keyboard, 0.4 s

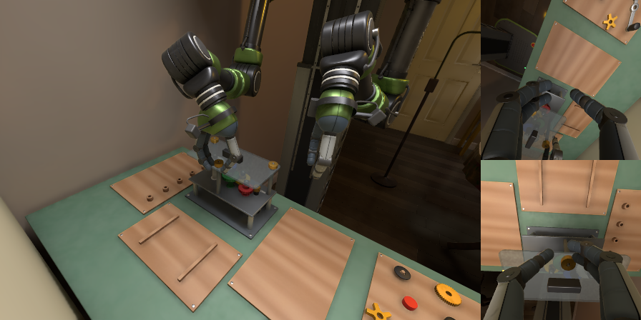R -38 291 436, 0 100 0, -87 0 49, 24, tips 0 -19 145, 12 18 146, -12 24 148. L 172 239 376, 0 100 1, -25 1 -97, 27, tips 0 23 145, 12 -21 146, -12 -21 147. Base. Camera 459, 3 53 85, 100 -6 0

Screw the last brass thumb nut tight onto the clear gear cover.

R> d12 r1 w31 x3 thumb 0 -2 0 middle 0 -4 -1 L> r1 w1
